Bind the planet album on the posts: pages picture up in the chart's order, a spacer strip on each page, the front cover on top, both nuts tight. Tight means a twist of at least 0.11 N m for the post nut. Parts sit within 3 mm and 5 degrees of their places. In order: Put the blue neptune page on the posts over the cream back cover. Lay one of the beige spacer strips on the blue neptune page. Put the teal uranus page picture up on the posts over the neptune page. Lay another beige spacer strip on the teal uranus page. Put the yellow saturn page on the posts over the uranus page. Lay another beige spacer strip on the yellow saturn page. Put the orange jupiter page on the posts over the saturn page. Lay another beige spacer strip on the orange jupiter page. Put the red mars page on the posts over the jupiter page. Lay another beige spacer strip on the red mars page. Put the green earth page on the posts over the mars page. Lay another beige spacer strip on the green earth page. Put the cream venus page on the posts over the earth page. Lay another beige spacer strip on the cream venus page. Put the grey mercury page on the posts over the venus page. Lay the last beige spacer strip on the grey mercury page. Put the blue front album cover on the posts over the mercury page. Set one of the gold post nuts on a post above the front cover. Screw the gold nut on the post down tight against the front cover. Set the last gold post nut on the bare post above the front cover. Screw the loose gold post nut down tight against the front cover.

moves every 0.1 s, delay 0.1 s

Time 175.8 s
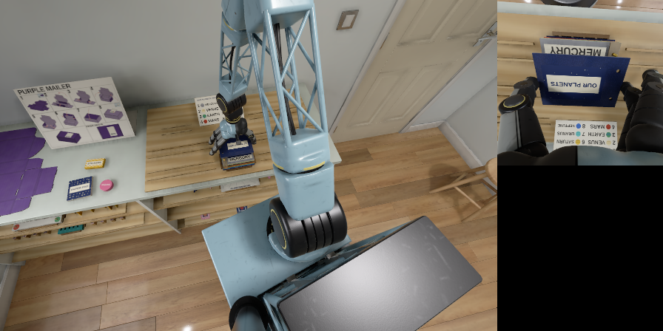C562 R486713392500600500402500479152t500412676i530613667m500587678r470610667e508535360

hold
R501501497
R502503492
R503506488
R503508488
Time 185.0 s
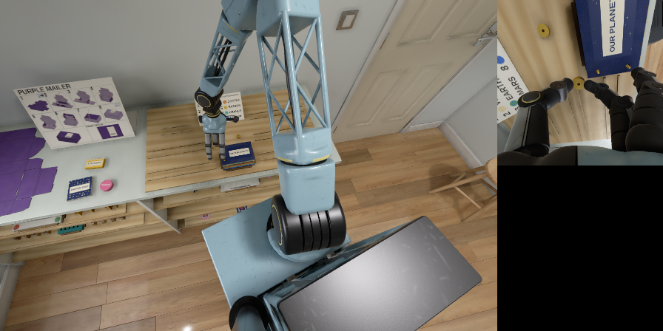C562 R466713399500600501505501400018t500475676i530598675m500517678r470598675e515544371

R501497480499460500500
R503499482500463500500
R503500485500468501500
R504501487499475501500
R503501491499482500500
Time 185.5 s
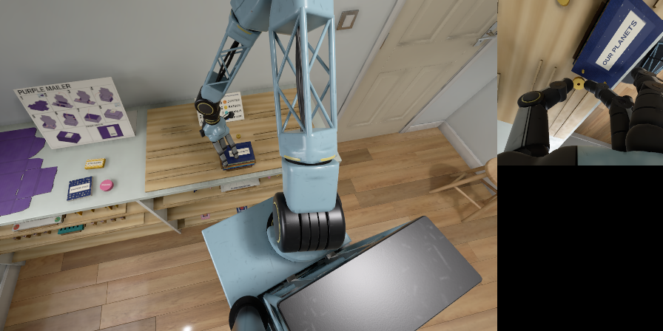C562 R466712390500600500566500425018t500476676i530598675m500517678r470598675e522543371

R502501495500489500500
R500500498500495500500
hold
hold
R500500500
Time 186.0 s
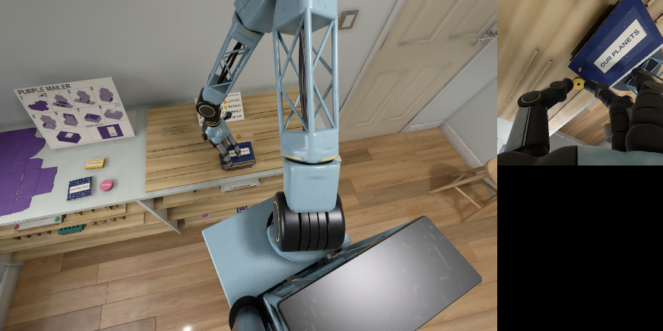C562 R467712388500600500576500436018t500476676i530598675m500517678r470598675e525543372

R501501501
R504502504
R507503507
R508505508
R507506507
R503507503
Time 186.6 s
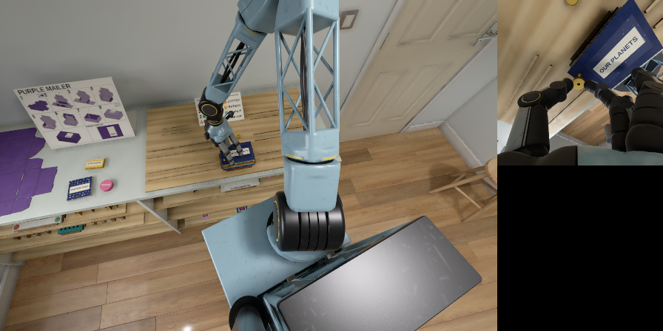C562 R469713390500600500576500435018t500476676i530598675m500517678r470598675e526545373

R501507500
R500506499
R501504500
hold
hold
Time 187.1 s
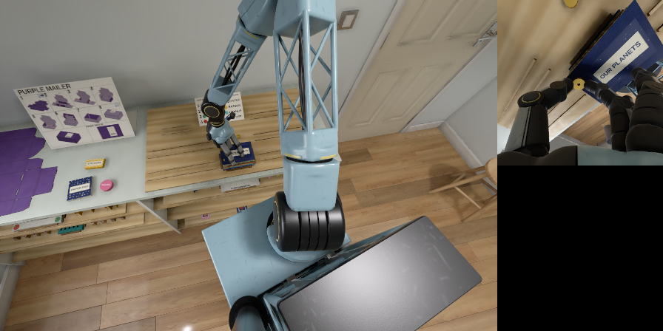C562 R470717391500600500576500435018t500476676i530598675m500517678r470598675e526547375

R500501500500508500500
R500501500500517500500t500506498i500501499m500493497r500501499
R500501499500528500500t500505499i500503499m500493498r500503499
R500501499500538499500i500504498m500493498r500504498
R500500500500546499500i500504498m500494498r500504498
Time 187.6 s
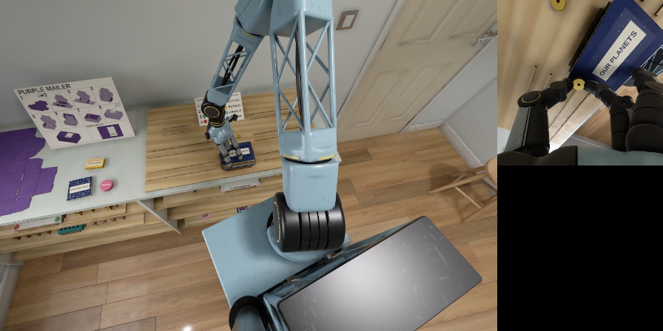C562 R470717391500600500560500420018t500476676i530599674m500517678r470599674e522545373

R499500500500551500500i500504498r500504498
R499501500500556500500i500504498r500504498
R500501500500558500500r500503498
R499500501500559499500i500503498r500502498
R500500501500559499500
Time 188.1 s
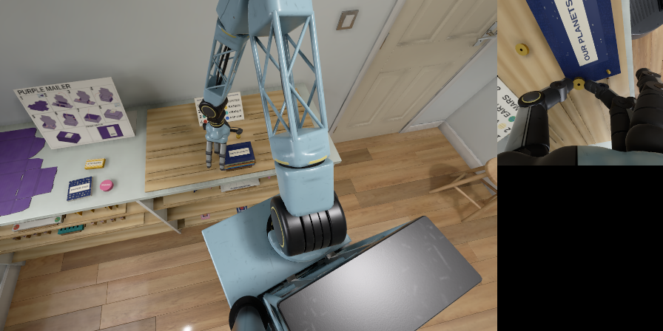C562 R470717391500600500470500405019t500476676i530605671m500518678r470605672e509541367

R500500501500559500500
R500500501500559500500
R500500501500559500500
R500500501500559500500t500503499i500501500r500502500
R500500502500558500500
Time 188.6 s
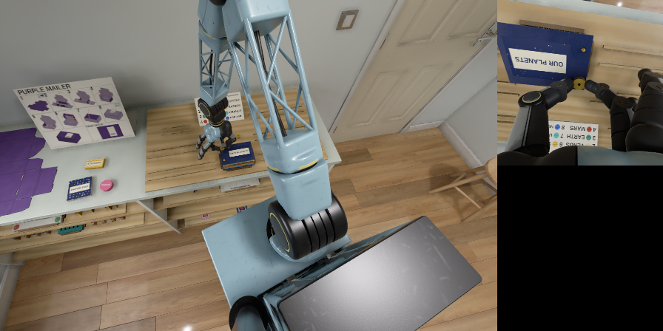C562 R469717391500600500401500483019t500476676i530607670m500518678r470606670e496539360

R500500502500558500500
R501500501500559500500r500501499
R501500501500559500500
R501500501500558500500e476502486
R501500501501558500500r500499500
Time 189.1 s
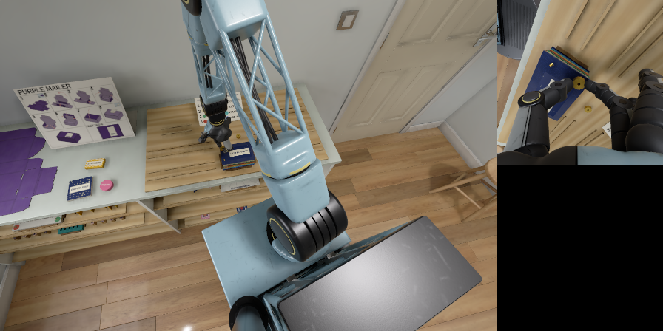C562 R470717392500600500440500580019t500475676i530608670m500518678r470609669e486539354

R501500501501558500500
R501500501500559500500t500505498i500500499
R501500501500559500500
R501500500501558500500
R501500499501557500500
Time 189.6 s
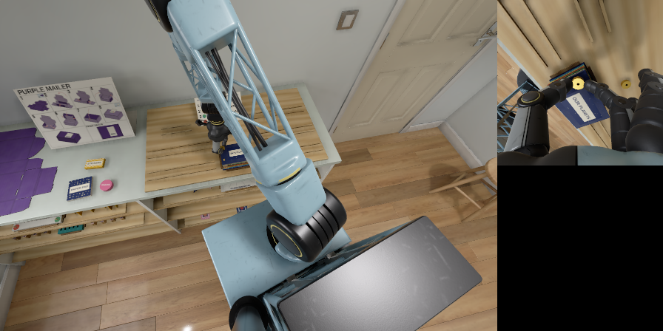C562 R470717392500600499542501591019t500475676i530607670m500517678r470608669e474541347

R501500500500557500500
R500500500500555500500
R500501500501552500500
R501501499501551500500
R501500500500550500500
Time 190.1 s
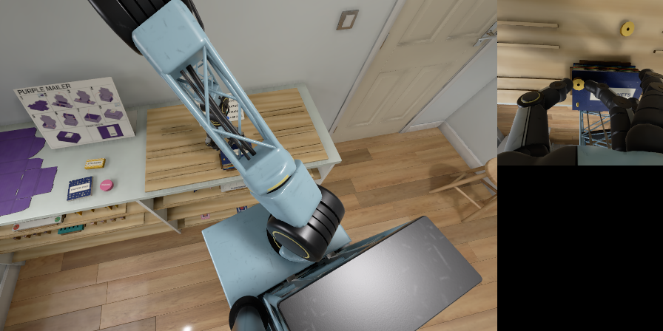C562 R470717391500600500599500511019t500475676i530608669m500517678r470608669e461545339

R500500499500549500500
R500501499500547500500e476513484
R500501498500545500500
R499501499500543500500
R499501499500541500500
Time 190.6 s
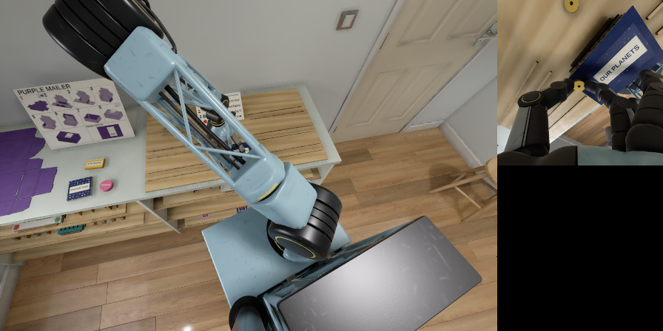C562 R470717391500600500571500429017t500477675i530608669m500518678r470608669e449551331

R499501499500536500500t500501500
R498501499500527500500e488509492
R498501500500517500500
R498501500500508500500
hold
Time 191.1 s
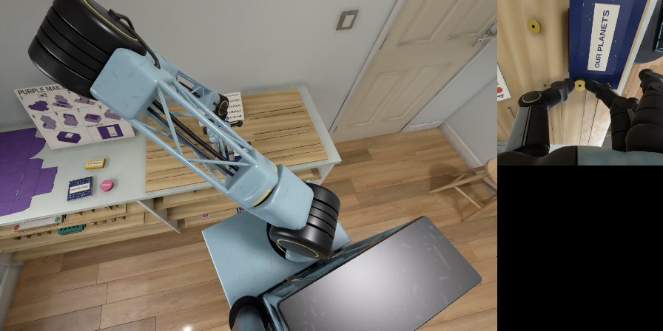C562 R470717391500600500520500402018t500478675i530608669m500519678r470608669e442556326

hold
R499502500500496500500m500494498
R498502499499492500500m500498499
R498502499499486500500t500499500m500501500
R498502499500480500500
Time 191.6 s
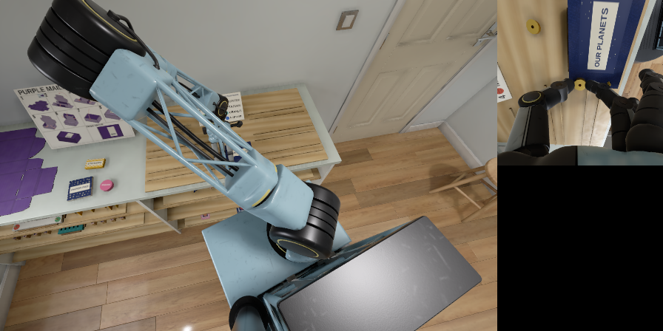C562 R470717391500600500522500402019t500478675i530608669m500520678r470608669e442555326

R500501500500471500500t500499500e510493507
R501500500500462500500t500498500m500501500
R501500500499457500500t500497500m500502500
R501500500499454500500t500497500m500502500
R501500500500453499500m500502500
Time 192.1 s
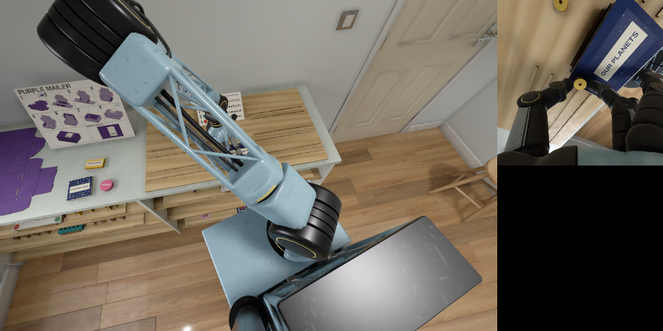C562 R469717391500600500571500430024t500475675i530608669m500523679r470608669e449551330

R500500500500452500500t500499500i500505497m500502500r500505497
R500500500500452500500i500510494r500511493e520490513
R501500500500451500500i500513491r500512492
R500500499500450500500i500510492r500510492
R500499500500448500500i500506495r500506495
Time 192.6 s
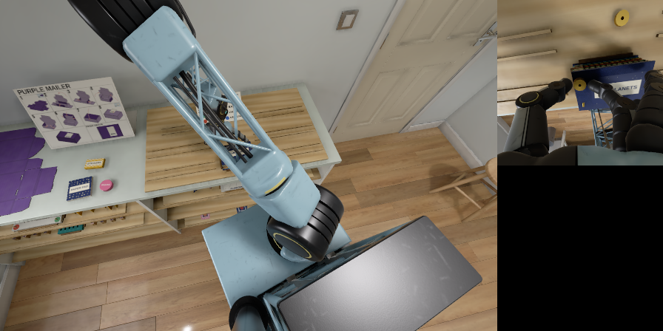C562 R470717391500600500599500511028t500473676i530617663m500525679r470618663e460545337

R501499501499446499500i500504497r500504496
R500500500499444499500
R500500500500442500500i500501499
R500500500500442500500r500501499
R501500500499442500500
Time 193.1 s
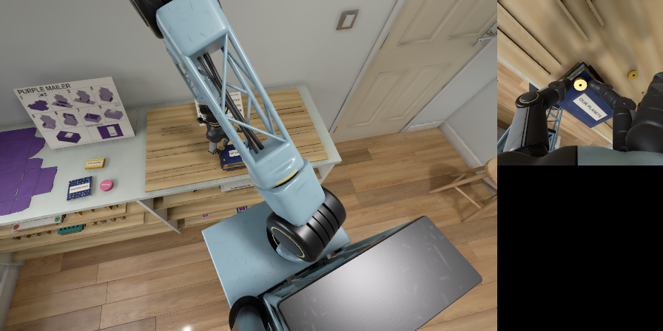C562 R470717391500600500543500590028t500473676i530624657m500525679r470624658e473541346

R500500499499442500500i500503497
R500500500500442500500
R501500500500442500500
R500500500499442500500
R500500500499443500500
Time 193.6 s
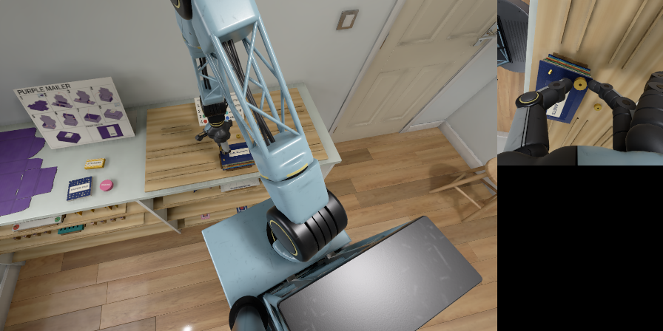C562 R470717391500600500432500574028t500473676i530622659m500525679r470624657e487539355

R501500501500443500500
R500500500500442500500e518500511
R500500500500442500500
R500500500500442500500
R501500500499442500500
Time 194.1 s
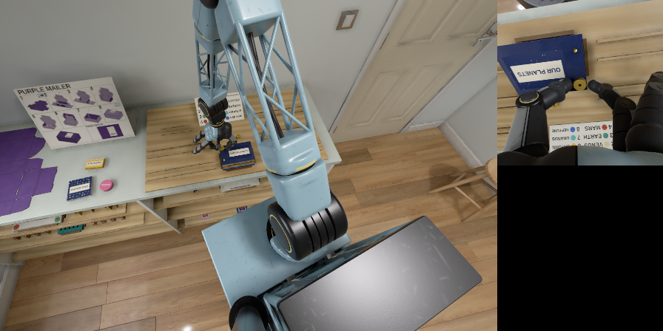C562 R470717391500600500401500486028t500473676i530622659m500525679r470624657e495539359

R500500500499442500500
R500500500500442500500
R500500500500442501500e522504512
R500500499500442500500
R500500500500443500500
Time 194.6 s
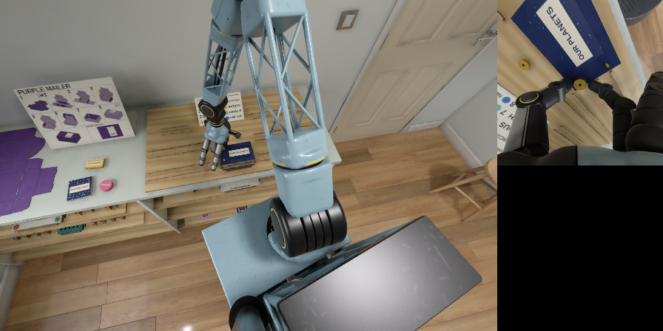C562 R470717391500600500466500406028t500473676i530622659m500525679r470624657e508541366

R500500500500444500500
R501500500500449501500
R501501499500456501500
R500500500500466500500
R500500500500475500500
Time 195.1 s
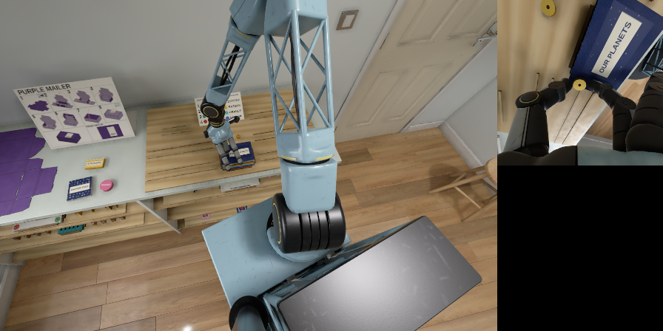C562 R470717391500600500558500419028t500473676i530622659m500525679r470624657e521545373

R500500500500485500500
hold
hold
Ri500503498m500498499
R500500499500502500500t500503500m500495499
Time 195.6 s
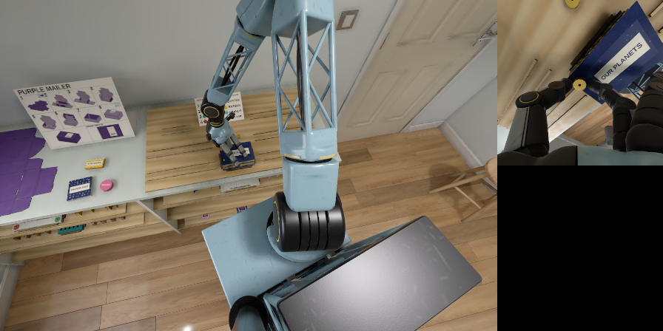C562 R470717392500600500576500436028t500473676i530622659m500525679r470624657e524547375

R499500499500504500500t500504501m500494500
R499500500500508500500t500504500
R500500500500511500500t500501500m500499500
R500500500500516500500t500502499i500498502m500495498r500498502
R500500500499521500500i500493506m500494498r500494505
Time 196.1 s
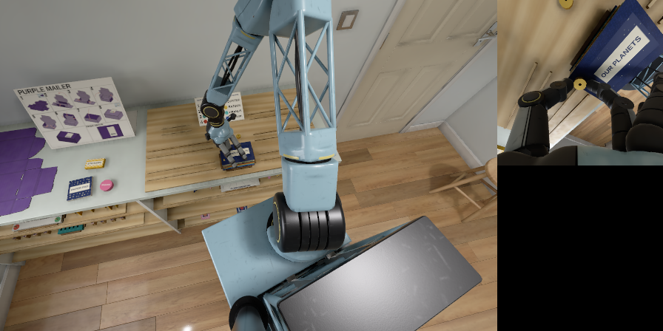C562 R470717391500600500569500428022t500476676i530624657m500521679r470624657e523546374

R500500500500530500500t500504499i500493506m500493498r500493506
R500500500500538500500i500492506m500494498r500492506
R500500500500546500500i500492506r500492506
R500500500500552500500i500493505r500492506
R500499500500555499500i500494504m500496499r500494504
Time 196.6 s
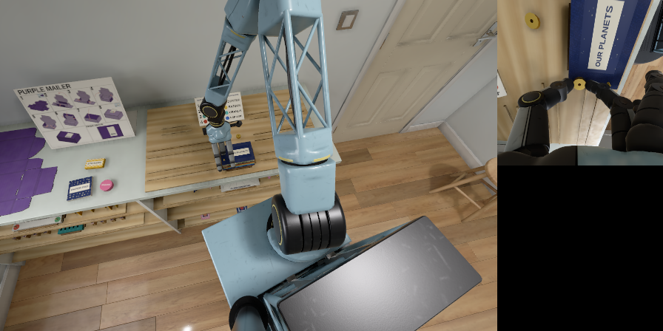C562 R470717391500600500516500401019t500476676i530615665m500519678r470615665e515543370

R500499500500557499500i500496503r500496503
R500500500500557500500i500497502
R501500500500557500500
R501499500500558500500
R500499500500558500500
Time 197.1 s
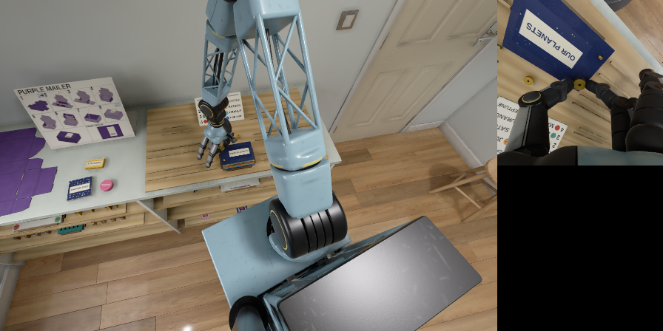C562 R470717391500600500423500436020t500476676i530608669m500519678r470609669e502540363

R500500500500557500500
R500500500500557500500
R500499500500557500500
R501499500500557500500
R501500500500557500500
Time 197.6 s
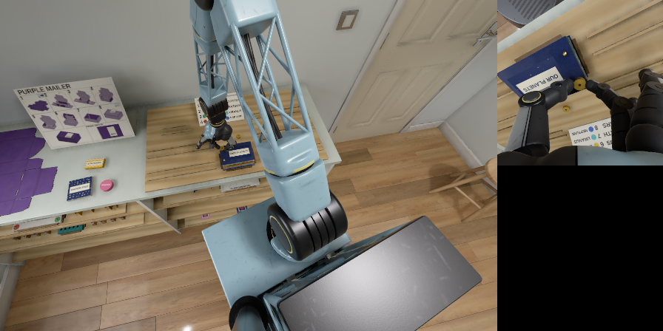C562 R470717391500600500407500537020t500477676i530608670m500520678r470609669e491539357

R500500500500558500500
R500499499500558500500
R500499499500557500500e475502484
R500500500500557500500
R500500500500557500500
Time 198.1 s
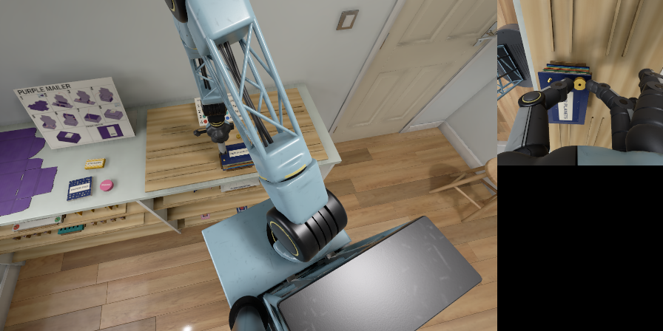C562 R470717391500600500487500599020t500477676i530608670m500520678r470609669e480540350

R500500500500557500500
R500500500500557500500
R500500500501556500500
R500499499501555500500
R500499499500553500500
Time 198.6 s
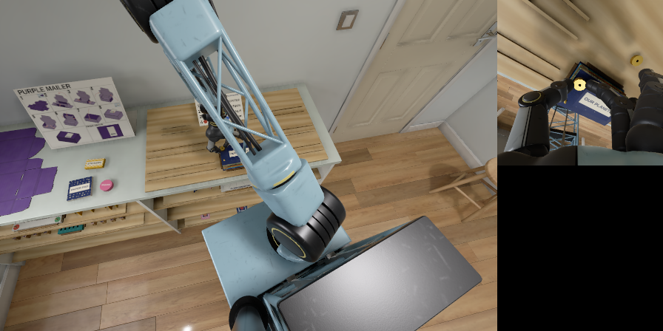C562 R470717391500600500580500560020t500477676i530608670m500520678r470609669e467543343

R499500500500552500500
R499500500500550500500
R500500500500548500500
R500500500500548500500m500494498e476513483
R500500500500547500500
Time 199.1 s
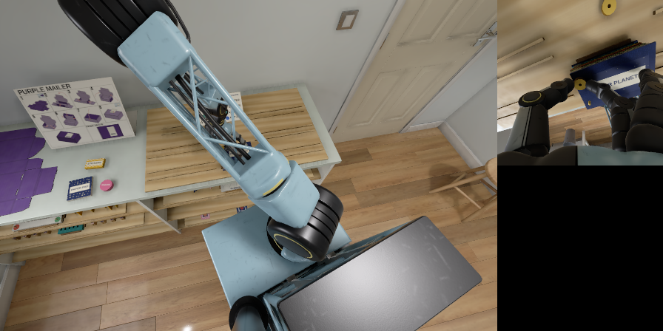C562 R470717391500600500595500470020t500477676i530608670m500520679r470609669e455548335

R499500499501546500500
R500500500501544500500
R500500500500541500500
R499500500500534500500m500493497e486511490
R500500500500525500500
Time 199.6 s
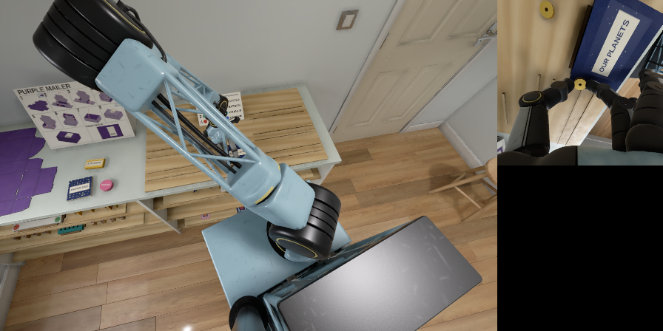C562 R469717391500600500542500409020t500478676i530608670m500520679r470609669e445554328

R500500500500514500500m500494498
R500500500500506500500
R500500500500501500500
hold
hold
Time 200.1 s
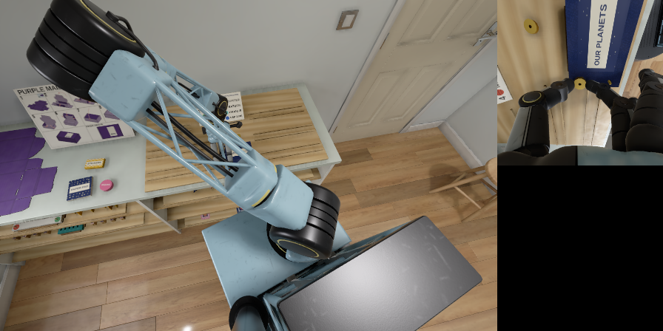C562 R469717390500600500518500402019t500477676i530608670m500520678r470609669e442556325

R500500500500498500500t500501500m500497499
R500500500500495500500t500499500m500501500
R500500500500490500500
R500500500500484500500t500499500m500501500
R500500500500475500500t500499500m500501500e507495506
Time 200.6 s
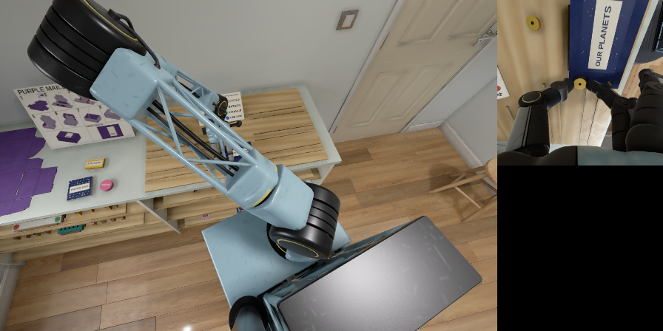C562 R469717390500600500526500403021t500477676i530608670m500521678r470609669e443555326

R501500500500466500500t500498500m500502500
R501500500500459499500t500497500m500502500
R501500500499456499500t500498500m500502500
R500500500499454500500i500501499r500501499
R500500500500453500500i500509494r500508494
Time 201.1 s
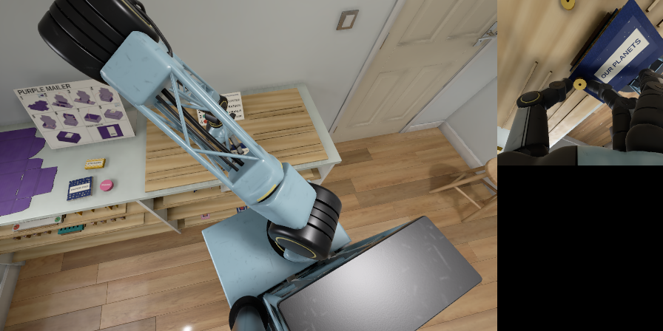C562 R469717390500600500578500438026t500474676i530608670m500524678r470609669e449551331

R500499500500452500500i500512491r500512491e520489513
R500499500500451500500i500512491r500512491
R500500500500450500500i500508493r500508493
R501500500500448500500i500505496r500505496
R501500500499447500500i500503497
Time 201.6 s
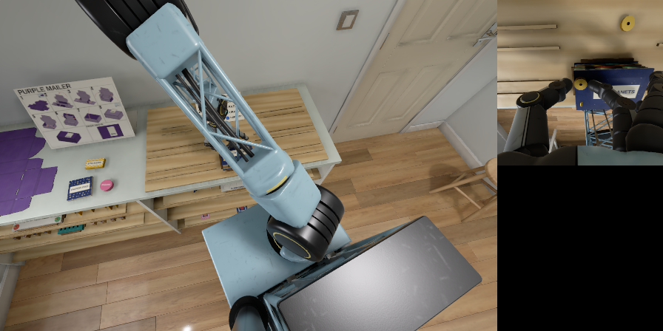C562 R470717391500600500598500522027t500474676i530621660m500524678r470621660e461545338

R500500500499445499500
R500500500500443500500i500501499
R500500500500442500500
R501499501500442500500
R500500500499442500500
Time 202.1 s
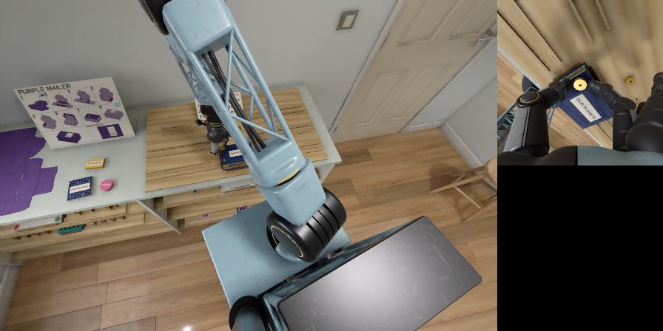C562 R470717391500600500531500595027t500474676i530624657m500524678r470624657e474541347

R500500500499442500500r500500499
R501500500500442500500
R500500500500443500500r500501499
R499500500500443500500e518499511
R500500500499442500500
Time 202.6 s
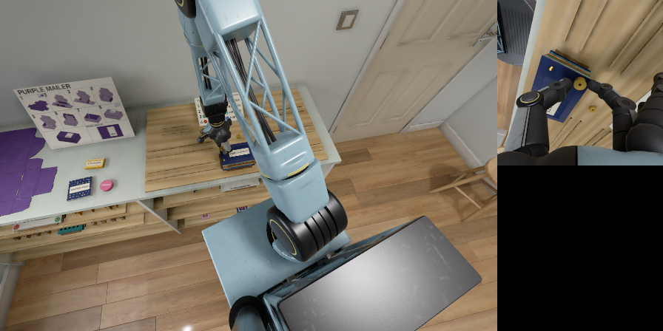C562 R470717391500600500424500565027t500474676i530625657m500524678r470625656e488539355

R500500500499442500500
R501500500500442500500
R500500500500442500500
R500500500500442500500
R500500500500442500500
